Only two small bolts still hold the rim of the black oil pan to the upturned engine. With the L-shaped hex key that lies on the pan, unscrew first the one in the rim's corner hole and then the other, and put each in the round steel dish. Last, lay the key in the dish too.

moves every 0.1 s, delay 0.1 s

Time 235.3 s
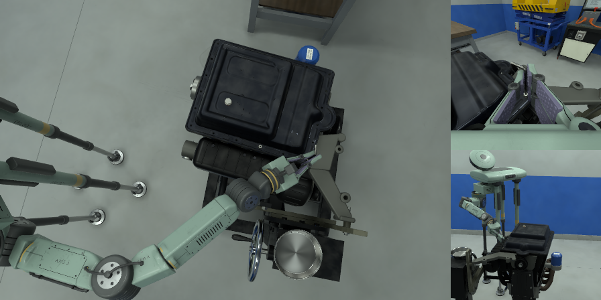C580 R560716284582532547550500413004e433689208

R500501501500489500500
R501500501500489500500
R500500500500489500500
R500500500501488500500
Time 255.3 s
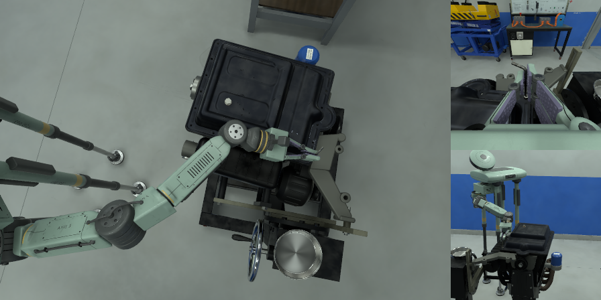C580 R560715285595527486485501401004e435685232

R500505498499471501500
R499505497500469501500
R499506497500468501500
R500506498499468501500
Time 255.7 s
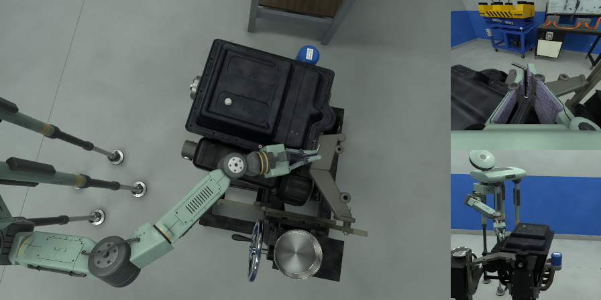C580 R560715285592528527527501404004e433683212

R501506498499471501500
R501504497499473500500e500491519
R501504497499478500500e505509514
R501504497498483501500e508518511
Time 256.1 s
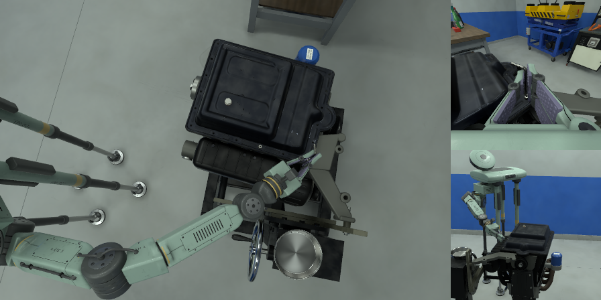C580 R560715284573527562565500424004e432680217

R500502499498491501500e505511508
R500498501499498500500
R500494501500511500500
R499494502501524500500
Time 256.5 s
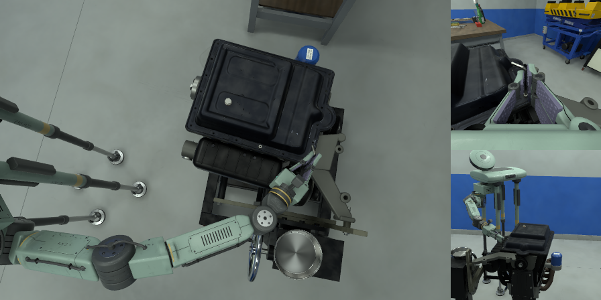C580 R561715283567529568571500430004e433680218

R498496503500531500500
R498501503499532501500e501506492
R499500503500533500500e505510510
R500499502500534499500
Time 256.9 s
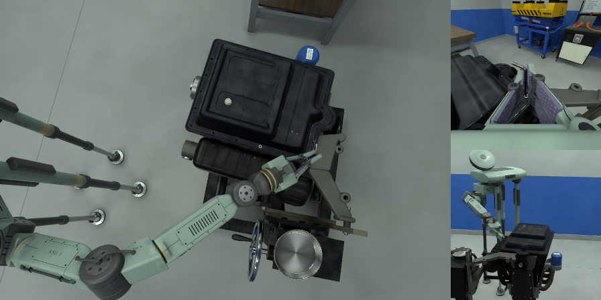C580 R560715284590529533534500406004e432679216

R501498503500537499500
R502500503500539500500
R501501503500530500500
R499501502500518500500
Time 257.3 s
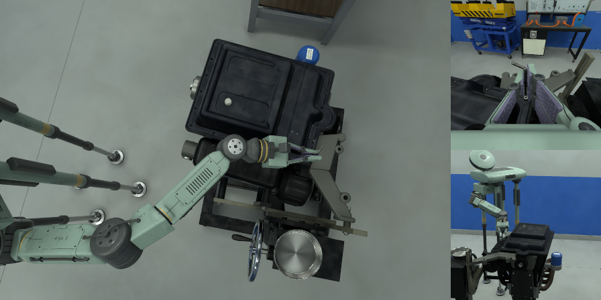C580 R561714285594529484483500401004e434687239

R499500499500508500500
hold
hold
R501499500
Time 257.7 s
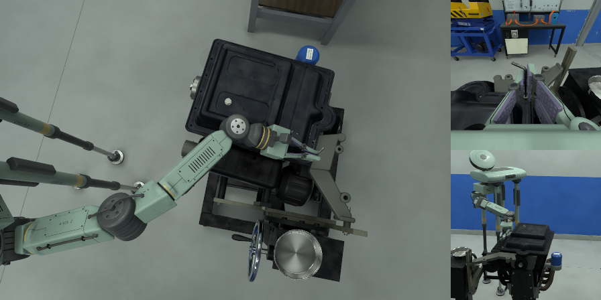C580 R560714286592529474473500404004e434689244

hold
R500500500
hold
R500502500
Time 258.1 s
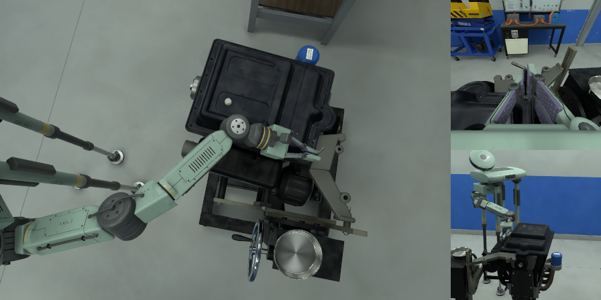C580 R560714286592529474473500404004e434689244

R500504500500500501500
R500505500
R500503500
R500504500500499500500
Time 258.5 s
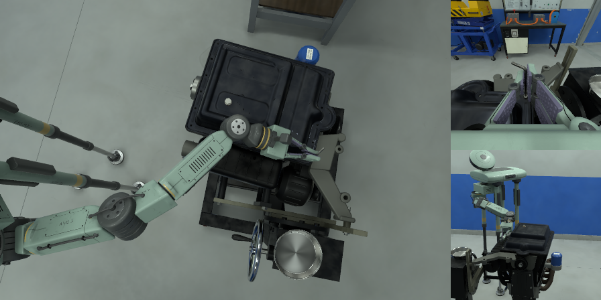C580 R560715285592529474473500404004e434689244

R500505500
R500505500500499501500
hold
hold
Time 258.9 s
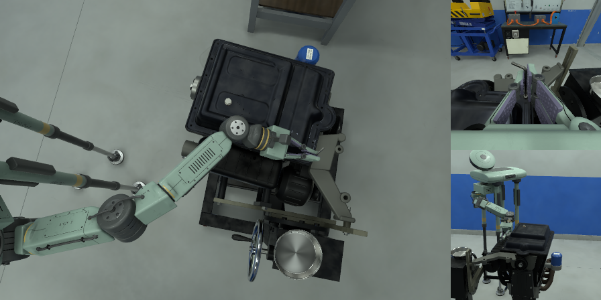C580 R560715285592529475474500403004e434689243

R500505500500494501500
R500505500500488501500
R501505499500481501500
R501505499500475501500
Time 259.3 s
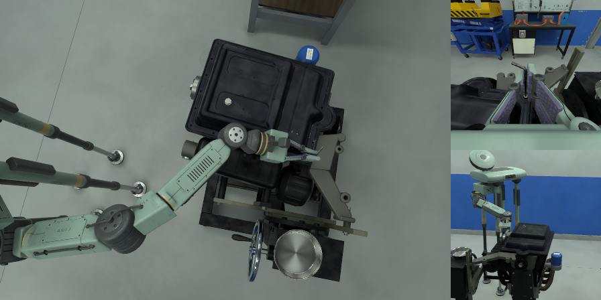C580 R560715285595529490489500401004e434685233

R500505498500471501500
R499506497499469501500e497501448
R499506498499469501500
R500507498499469501500e494488485
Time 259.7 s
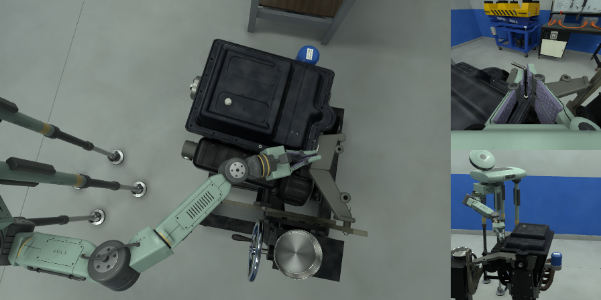C580 R560715284591529531532500405004e433683213

R500507499499473501500
R501505498499478500500e495479525
R501504498499481501500e501496522
R501504498498482501500
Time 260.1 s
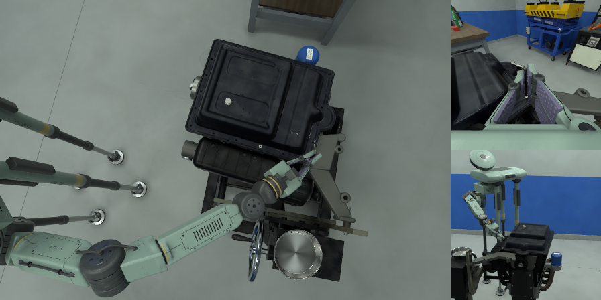C580 R560715284575528560563501422004e431677219

R500504498498485501500
R500501499499491500500
R500498501499499500500
R500494502500512500500
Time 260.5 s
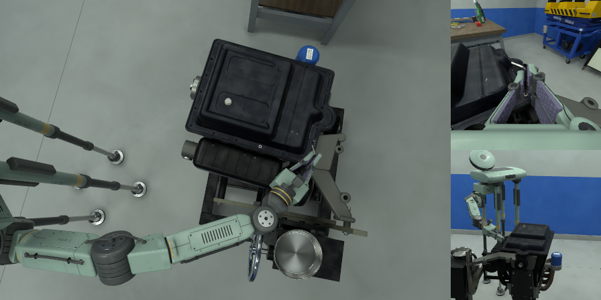C580 R561715283566530569572500431004e433681222

R499495502500524500500
R497500503500529500500
R497501502499529501500e503513478
R500499500499528501500
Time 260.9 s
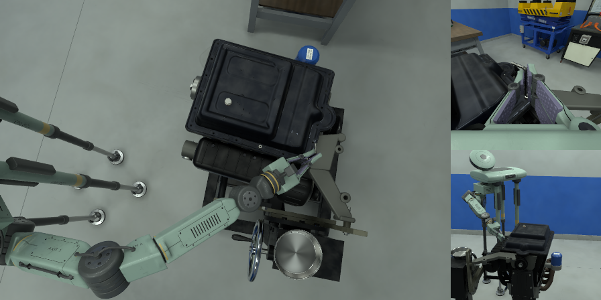C580 R560715284587530540542500409004e431678214

R501497501500527499500
R501499502500528499500e506507533
R502500501500535499500
R502500503500537500500
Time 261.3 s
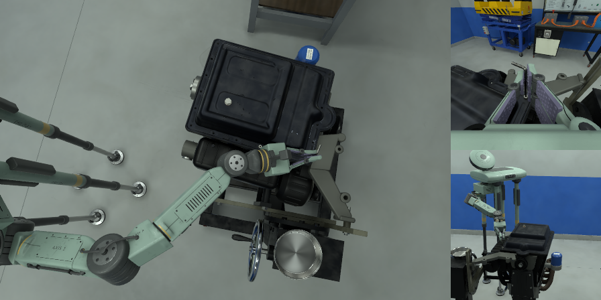C580 R561714285596530500500500400004e434682227

R499501503500528500500
R499501500500515500500
R500500498500506499500
hold
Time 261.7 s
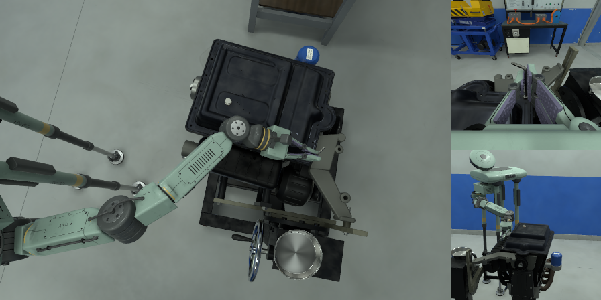C580 R560714285592530474473500404004e434689244

R500500501
hold
hold
R501502500500500501500
R501503500
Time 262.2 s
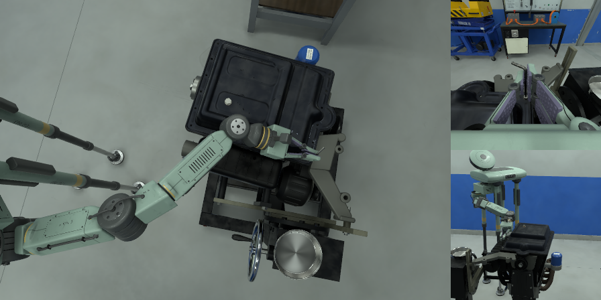C580 R560714286592530474473500404004e434689244

R500504500
R500504500
R500504500
R500505500500499501500
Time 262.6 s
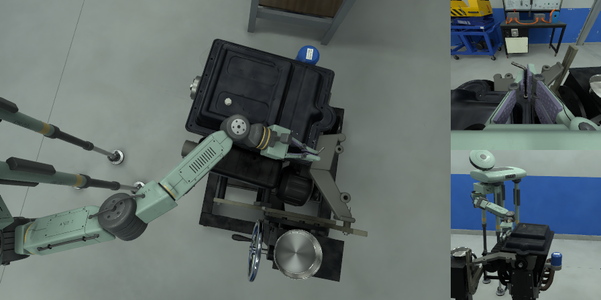C580 R560715286592530474473500404004e435689244

hold
hold
R500505500500499501500
R500504500500495501500
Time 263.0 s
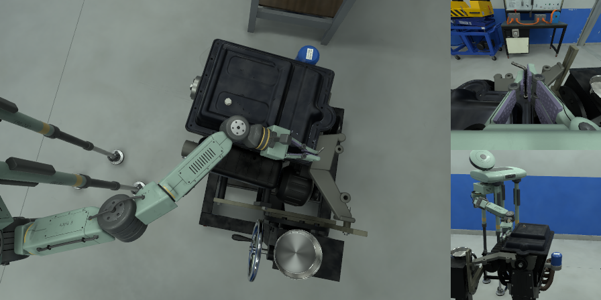C580 R560715286592530475474500403004e435689243

R501504499500489501500
R501504498500481501500
R500504498500474501500e498483450
R500505498499470501500e496491446
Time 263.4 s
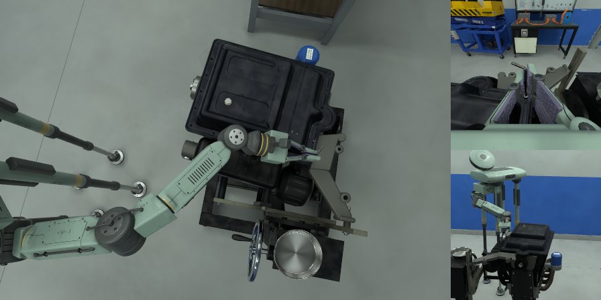C580 R560715285595530494494501400004e434683227

R500505498499469501500e497502450
R500505498499472501500e496500465
R499506498499476502500e494489485
R499507500499479501500e493477508
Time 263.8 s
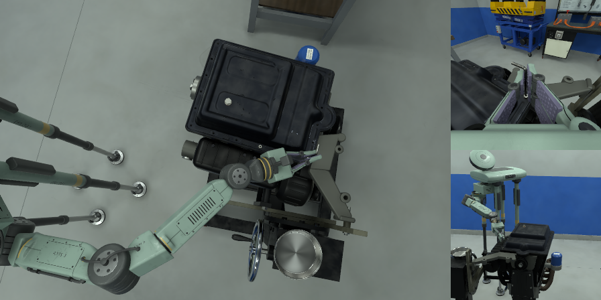C580 R560715284589530534535500406004e432681213

R500507500500482501500e492473526
R501503499500485501500e495482526
R501503499499488501500
R501503499498487500500e504508507
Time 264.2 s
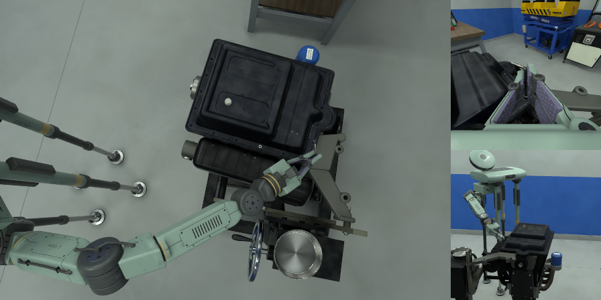C580 R561715284578529555558501418004e430675221

R500503499499486500500
R501503499500486501500
R500501500499491501500
R500496500500498500500
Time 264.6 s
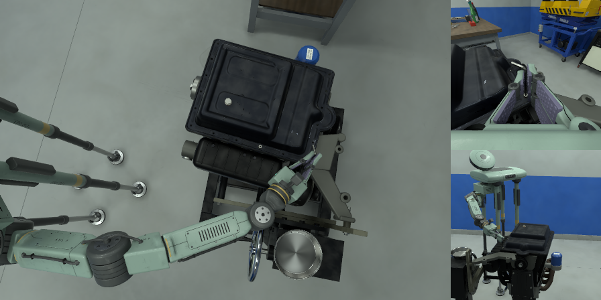C580 R561716283566531569572500431004e433682222

R500493501501512499500
R499495502501525500500
R497498503499532500500
R498500502499533501500e499500493
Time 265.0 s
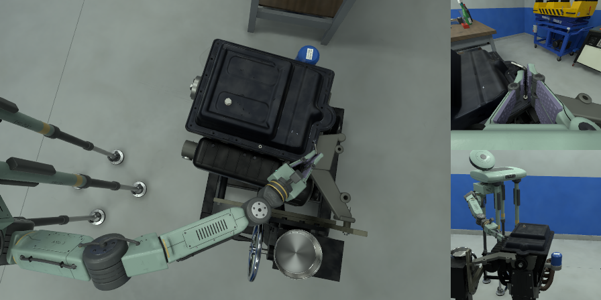C580 R561714284580530552555500416004e430675218

R499500501500534501500
R500499503500534500500
R500498504500537499500e509521547
R501499503500538499500e511537559
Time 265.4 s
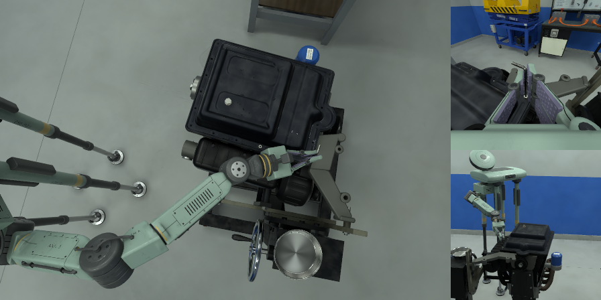C580 R560713285595531509509500400004e433679228

R500503502499529500500
R499503500499517500500
R500499499500507499500
R500500500
